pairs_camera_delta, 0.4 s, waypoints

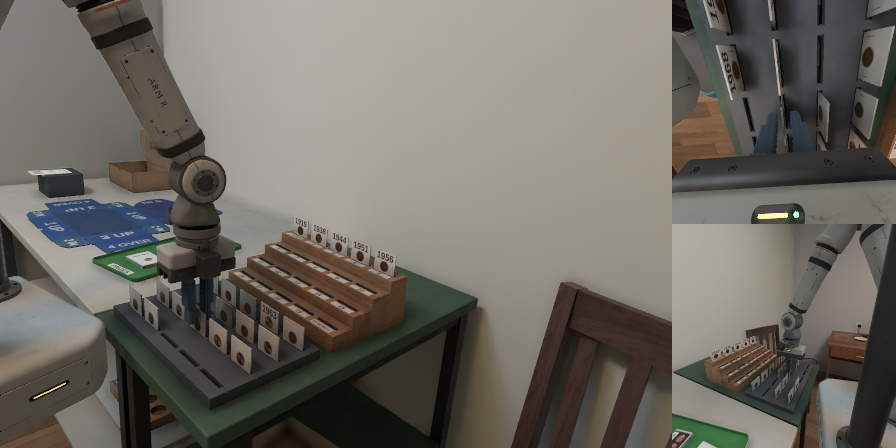R -225 145 754, -8 96 28, 71 -14 69, 15. Base. Camera 1238, 8 -96 -28

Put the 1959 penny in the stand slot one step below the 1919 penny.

position x=+0 y=+1 z=+0 grip=-7 | base forward=+0 left=+0 turn_left=+0.1
